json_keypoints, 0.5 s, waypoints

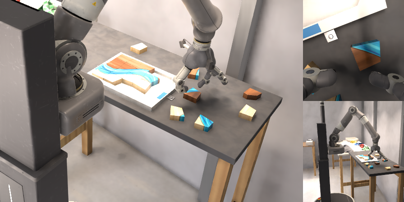R 503 -216 64, 1 3 -100, 91 -40 0, 48, tips 0 -37 158, 30 125 157, 0 34 160, -30 124 157. Base. Camera -679 -729 926, 70 40 -59, 55 -83 9
{"arm": {"points": [502.1, -219.0, 184.0, 472.4, -201.9, 64.1, 534.3, -229.3, 64.0], "thumb": [0.0, -36.9, 157.8], "index": [30.3, 124.5, 157.1], "middle": [0.0, 34.0, 160.2], "ring": [-30.3, 124.3, 156.9]}, "base": [0.0, 0.0, 0.000]}

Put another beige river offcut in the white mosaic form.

{"arm": {"points": [535.1, -311.1, 184.1, 504.4, -326.1, 64.1, 564.5, -293.5, 64.1], "thumb": [0.0, -37.3, 157.9], "index": [30.3, 124.9, 157.4], "middle": [0.0, 33.7, 160.2], "ring": [-30.3, 123.8, 157.3]}}
